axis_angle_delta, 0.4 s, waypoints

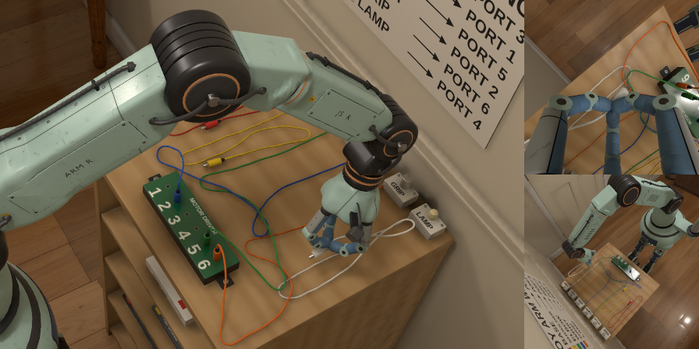R 492 -154 104, -27 -10 -96, -39 92 1, 2, tips 0 -9 132, 8 4 129, -7 6 133. Base. Camera -89 -635 1249, 39 46 -80, 84 -53 11

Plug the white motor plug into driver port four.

position: -3.7 4.5 3.1; rotation: -0.30 -0.81 -0.50 16.7; gripper: 0.0; thumb: 0.0 0.4 -0.3; index: -0.1 0.0 0.0; middle: 0.6 -0.6 -0.6
base: 0.0 0.0 0.0
